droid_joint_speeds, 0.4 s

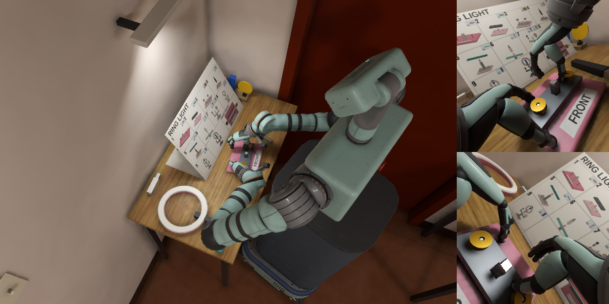R joints 16 12 -39 94 31 -70 29, 403 -24 42, 0 0 -100, 82 57 0, 48, tips 20 7 105, 20 67 105, 6 67 105. L joints 31 37 -84 107 5 -67 136, 327 45 25, 5 -42 -91, -100 -8 -2, 74, tips 15 3 105, 20 -82 106, 9 -85 104. Torso joints 342. Base. Camera -49 609 1364, 31 -38 -87, -77 -64 1

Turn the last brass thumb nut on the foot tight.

[-0.12, 0.21, 0.06, 0.19, 0.13, 0.01, -0.08, 0.55, -0.010, 0.009, 0.000, 0.000, 0.000, 0.000, 0.000, 0.000, 0.000, 0.00, 0.01, 0.00, 0.01, -0.01, 0.00, 0.00, 0.09, 0.000, 0.000, 0.000, 0.000, -0.002, 0.000, 0.000, 0.000, 0.000, 0.000, 0.000, 0.000, 0.000]
